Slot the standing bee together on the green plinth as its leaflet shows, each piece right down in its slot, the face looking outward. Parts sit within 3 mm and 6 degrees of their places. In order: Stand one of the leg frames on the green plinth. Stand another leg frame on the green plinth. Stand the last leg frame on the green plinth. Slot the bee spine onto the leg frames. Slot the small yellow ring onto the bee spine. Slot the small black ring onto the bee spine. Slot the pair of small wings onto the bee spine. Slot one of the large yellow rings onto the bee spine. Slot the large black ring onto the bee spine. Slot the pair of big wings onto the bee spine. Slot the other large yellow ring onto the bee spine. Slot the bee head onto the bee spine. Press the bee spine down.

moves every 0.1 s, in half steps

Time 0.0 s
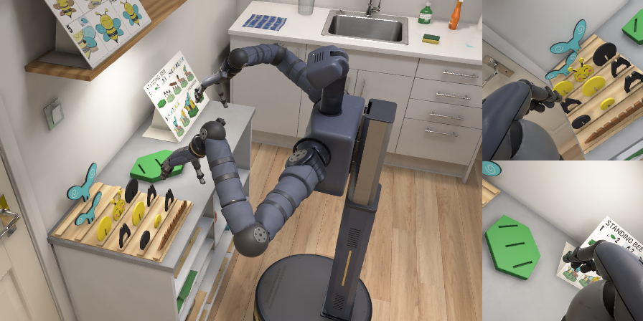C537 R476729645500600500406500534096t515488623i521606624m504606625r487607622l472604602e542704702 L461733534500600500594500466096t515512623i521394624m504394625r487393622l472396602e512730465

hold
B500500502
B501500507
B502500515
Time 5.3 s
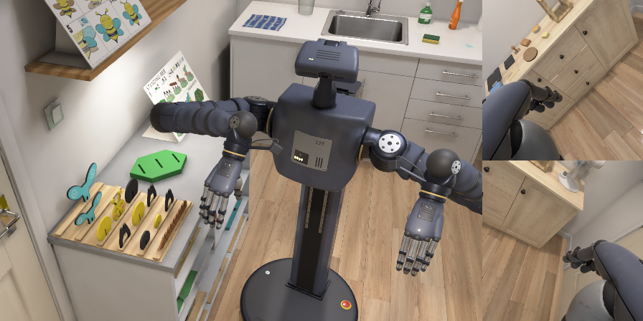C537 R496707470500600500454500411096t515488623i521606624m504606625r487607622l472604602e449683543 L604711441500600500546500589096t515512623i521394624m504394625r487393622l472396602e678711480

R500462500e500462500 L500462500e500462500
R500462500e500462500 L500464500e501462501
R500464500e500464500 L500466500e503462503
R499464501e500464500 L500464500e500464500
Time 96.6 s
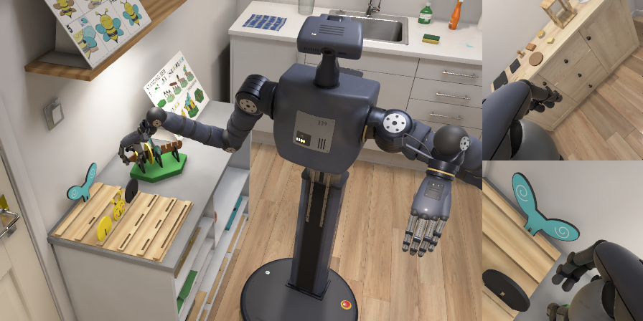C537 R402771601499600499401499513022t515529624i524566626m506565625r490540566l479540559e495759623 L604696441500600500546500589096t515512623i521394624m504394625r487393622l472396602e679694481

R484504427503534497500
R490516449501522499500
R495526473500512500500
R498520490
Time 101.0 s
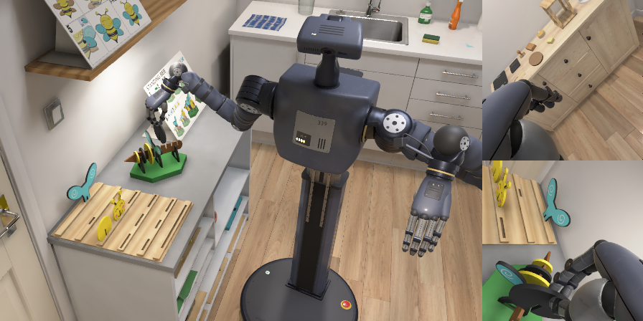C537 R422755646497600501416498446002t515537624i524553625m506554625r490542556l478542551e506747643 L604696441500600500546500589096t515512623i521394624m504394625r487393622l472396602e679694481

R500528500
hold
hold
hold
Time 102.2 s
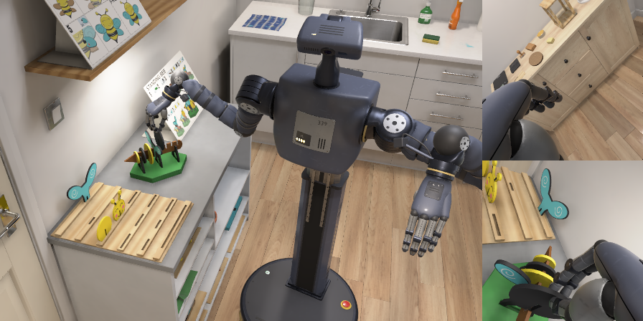C537 R421762645495600498411495454002t515537624i524553625m506554625r490542556l478542551e509751639 L604696441500600500546500589096t515512623i521394624m504394625r487393622l472396602e679694481

R500534500
R500534500
R500534500
R500536500
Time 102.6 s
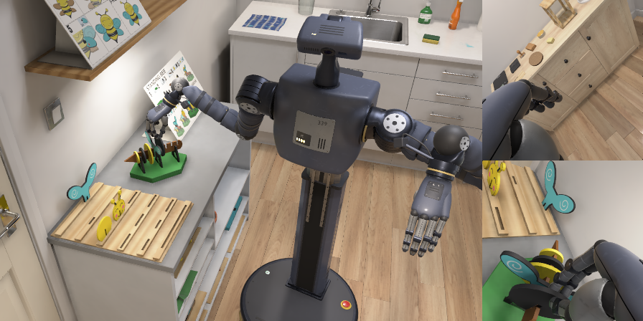C537 R421770645495600498411495454002t515537624i524553625m506554625r490542556l478542551e510753636 L604696441500600500546500589096t515512623i521394624m504394625r487393622l472396602e679694481

R501536501
R500532500
R500518500
R500506500
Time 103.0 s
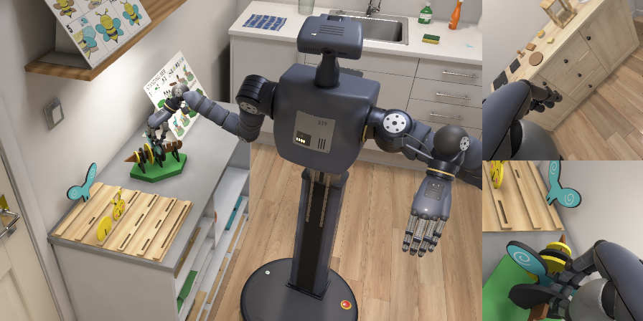C537 R421775645495600498411495454002t515537624i524553625m506554625r490542556l478542551e512755635 L604696441500600500546500589096t515512623i521394624m504394625r487393622l472396602e679694481

hold
hold
R500498500t501505499i499496499m500498499
Rt500501500i500499500m500499500
R500498500t500499500i500501500m500502500
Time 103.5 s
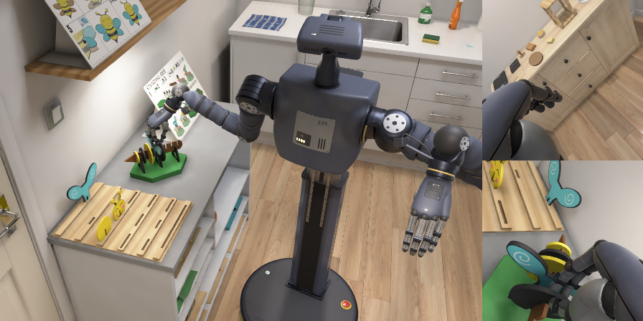C537 R421775645495600498411495454003t515536624i524553626m506555625r490542556l478542551e512755635 L604696441500600500546500589096t515512623i521394624m504394625r487393622l472396602e679694481

Rt500498500i500503500m500503500
Rt500497500i500504500m500504500
Rt500496500i500504500m500504500
Rt500499500i500505500m500503500r500500503l501498502
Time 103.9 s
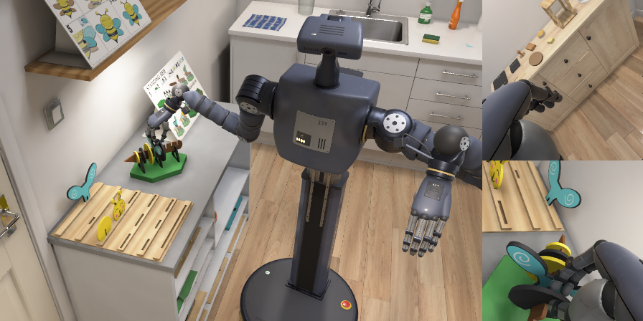C537 R421775645495600498411495454011t515532625i524557626m506559625r490542556l478542551e512755635 L604696441500600500546500589096t515512623i521394624m504394625r487393622l472396602e679694481

Rm500502500r500499504l501497503
R500496500r501497504l500498505
R496478496500502500500i500501500m500501500r500499505
R488460489500504500500t500497500i500504500m500504500r500500504l501500502e480496503
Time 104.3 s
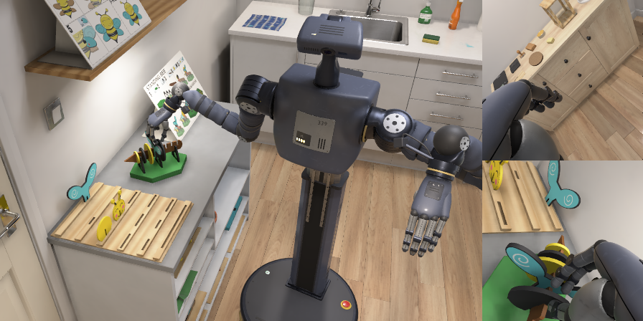C537 R420773645495600498411495454013t515533625i524561626m506561625r490540561l478539556e511754635 L604696441500600500546500589096t515512623i521394624m504394625r487393622l472396602e679694481

R462466467500512500500t500496500i500505500m500504500r500501503l501500502
R436484445499522499500r500500502
R422494434500526497500r500500502l500500502
R420496430501526499500m500501500
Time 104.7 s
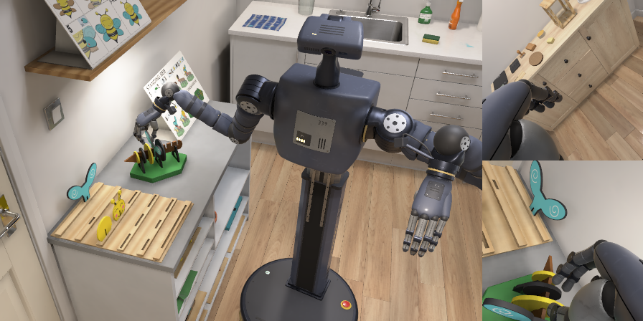C537 R409768635496600498406496467021t515529625i524565626m506565625r490540565l479539558e502755632 L604696441500600500546500589096t515512623i521394624m504394625r487393622l472396602e679694481

R420496430501526499500l500500502
R423496433500526500500
R423496433500526500500e432500455
R422496431500526500500
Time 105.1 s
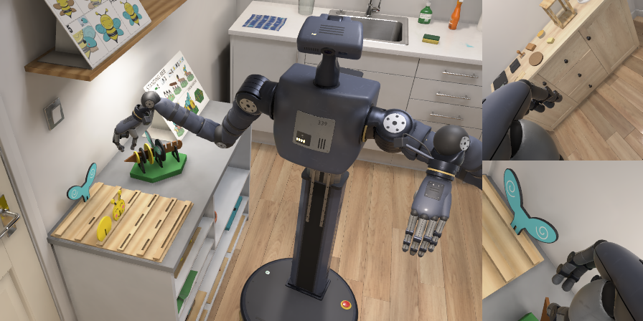C537 R392768620497600499401497486022t515529625i524566626m506565625r490541566l478539560e487756624 L604696441500600500546500589096t515512623i521394624m504394625r487393622l472396602e679694481

R422496431501526499500
R422498431501526499500
R422496431500526500500
R423496433500526500500
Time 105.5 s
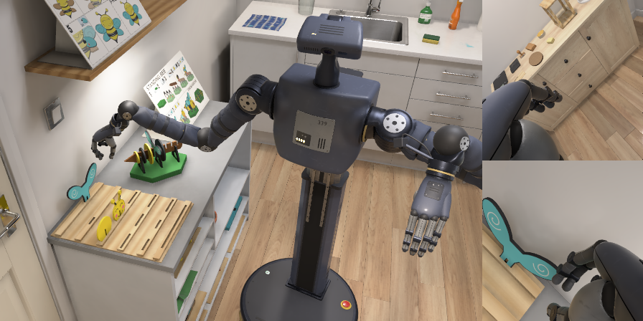C537 R375767605499600500400499506022t515529625i524566626m506566625r490541566l478539560e471752613 L604696441500600500546500589096t515512623i521394624m504394625r487393622l472396602e679694482

R422496431500526500500
R425500434500524500500
R438520447500520500500
R455542460500514500500
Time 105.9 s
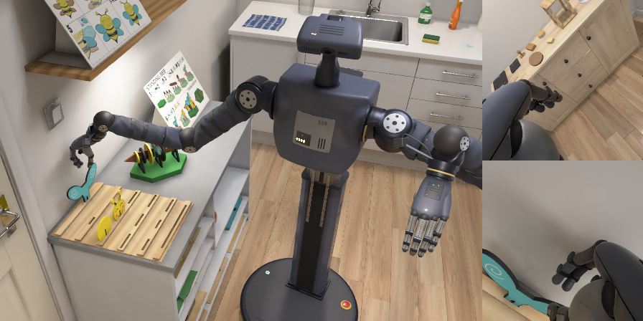C537 R359768591500600501403500524022t515529625i524566626m506566625r490541566l478539560e458745602 L604696440500600500546500589096t515512623i521394624m504394625r487393622l472396602e679693482

R477552478500508500500
R496548493
R500534500
Rm500502500
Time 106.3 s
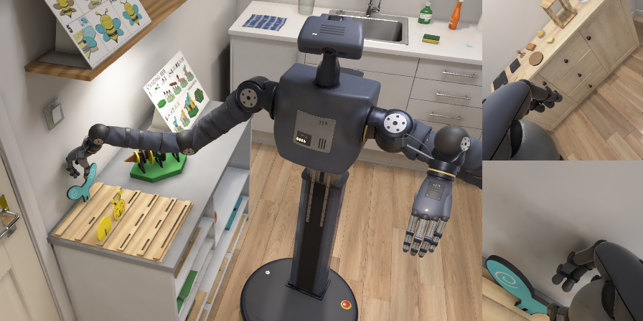C537 R356777588500600501404499528021t515529625i524566626m506564625r490541566l478539560e457745598 L604696440500600500546500589096t515512623i521394624m504394625r487393622l472396602e679694482

hold
hold
R500526503t501503499i499498499m501500500
R499548504497498497500t501508498i499496499m500498499r500500499l501501498
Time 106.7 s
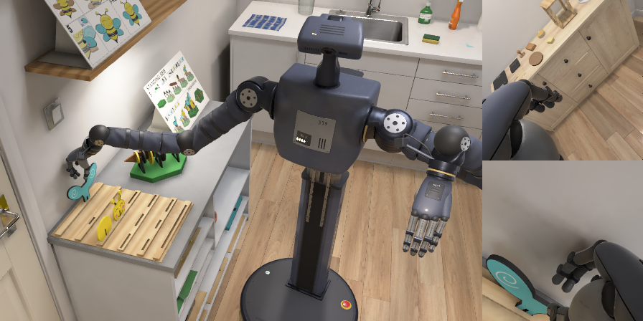C537 R356778588499600501404499527020t515529624i524565625m506564625r490541566l478539560e457745598 L604696440500600500546500589096t515512623i521394624m504394625r487393622l472396602e679694482

R499556504t501511497i499494499m500496499r500500497l501500497
R499544501499500499500t500506499i500497500m500498500l501500497
R500528500t500505499i500498500m500498500r500500497l501500497
R500510500i500498500r500500497
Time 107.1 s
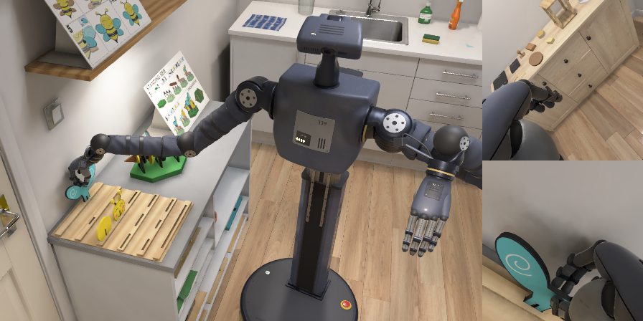C537 R356788589500600500404500527007t515539622i523560625m506560624r490541563l479539556e458746597 L604696441500600500546500589096t515512623i521394624m504394625r487393622l472396602e679694482

Rt500504499i500497499m500497499r500500497l500500498
Rt500504499i500497499r500500497l500500498
Rm500497499l500500498
Rt501504499r500501497l500501498
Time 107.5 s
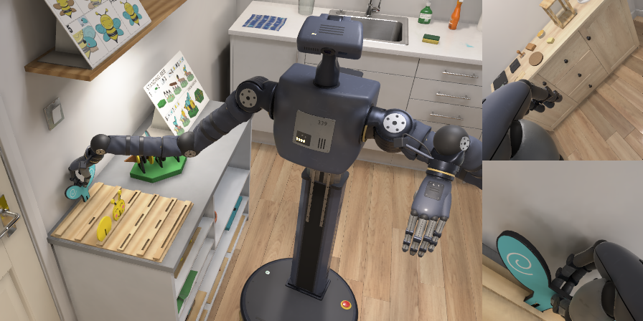C537 R356788589500600500404500527004t515540622i523559624m506558624r490540559l479539553e458746597 L604696441500600500546500589096t515512623i521394624m504394625r487393622l472396602e679694482

R500500500t501505499l500501498
Ri499497500
Rr499501499l500501499
Rm499496499
Rt500506498i500496499r500501499l500501499
Rr500501499
R500498500m500496499
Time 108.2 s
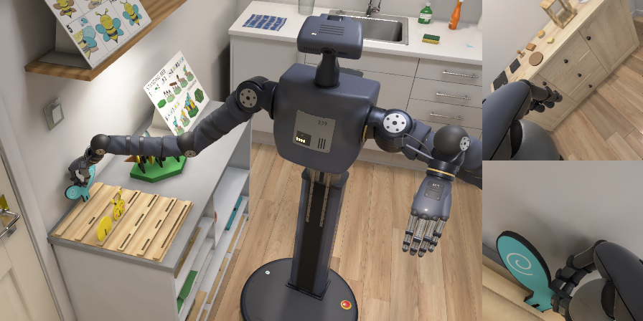C537 R356788589500600500404500527003t515540623i523558625m506558624r490542556l478541551e458746597 L604696441500600500546500589096t515512623i521394624m504394625r487393622l472396602e679694482

R501476501
R507452507500498500500
R529442525500490500500t501507498i499496499
R554444545500482500500
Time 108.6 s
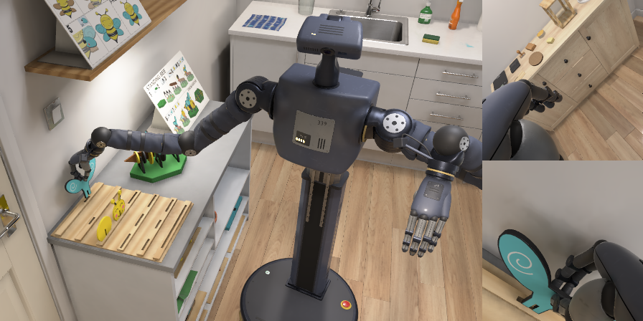C537 R358780591500600500403500524003t515540623i523558625m506558625r490543556l478542551e460747601 L604696440500600500546500589096t515512623i521394624m504394625r487393622l472396602e679694482

R569450558501476501500
R575458563501474501500
R575464563500474500500
R575464563499474499500
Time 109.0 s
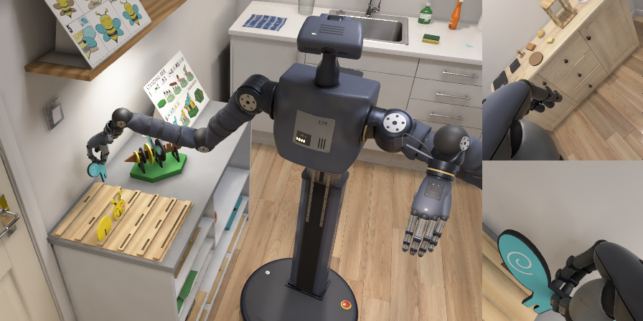C537 R374770604498600500400498506003t516540623i523558625m506558625r490543556l478542551e472752614 L604696441500600500546500589096t515512623i521394624m504394625r487393622l472396602e679694481

R577462562501474499500
R578462563501474499500
R577464564500474500500
R577464564500474500500
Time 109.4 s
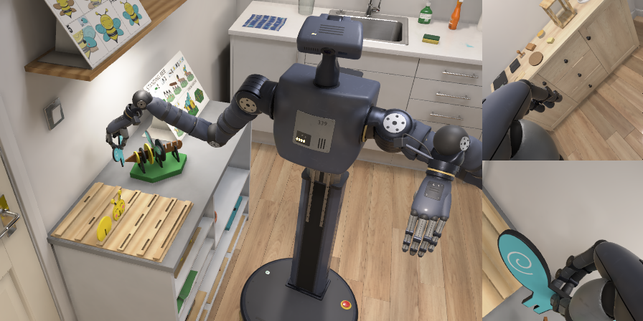C537 R390762618498600501401498487003t516540623i523558625m506558625r490543556l478542551e483753625 L604696441500600500546500589096t515512623i521394624m504394625r487393622l472396602e679694481

R577462564500474500500
R575462563500474500500
R575464563501474499500
R577464564501474499500
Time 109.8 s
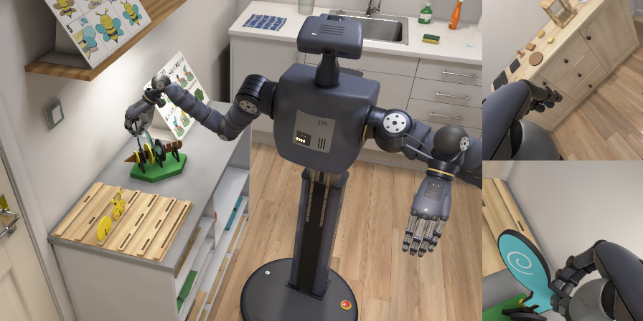C537 R406754631497600501405498468003t516540623i523558625m506558625r490543556l478542551e493752634 L604696441500600500546500589096t515512623i521394624m504394625r487393622l472396602e679694481

R577462564500476500500
R575466563500476500500e547474547
R569484558499476499500e559470548
R559506551499480499500
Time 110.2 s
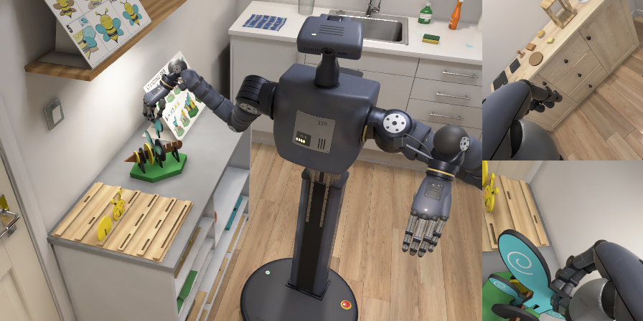C537 R422748645496600501413497451003t516540623i523558625m506558625r490543556l478542551e504747643 L604696441500600500546500589096t515512623i521394624m504394625r487393622l472396602e679694481

R536532532500488500500
R513550512
R501554501
R500546500t500508497i500495498
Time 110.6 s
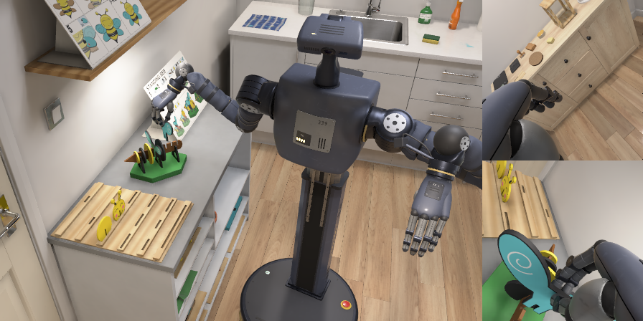C537 R427757649496600501416497446003t516540623i523558625m506558625r490543556l478542551e511749642 L604696441500600500546500589096t515512623i521394624m504394625r487393622l472396602e679693482

R500528500
hold
hold
hold
